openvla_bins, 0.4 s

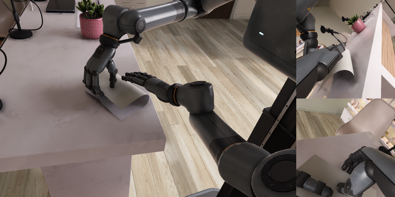R -139 -35 728, 8 78 62, -69 49 -53, 33, tips 17 22 124, 26 71 125, 6 71 125, -15 72 121. L -8 7 749, -47 52 71, 59 78 -19, 28, tips 57 -103 74, 33 -142 96, 6 -153 101, -22 -144 97. Camera 1419, 9 -78 -62

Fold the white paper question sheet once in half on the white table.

128 128 128 128 128 128 87 128 128 128 128 128 128 128 128 128 128 128 128 80 99 165 127 124 127 74 128 128 128 128 128 128 128 128 128 128 128 128
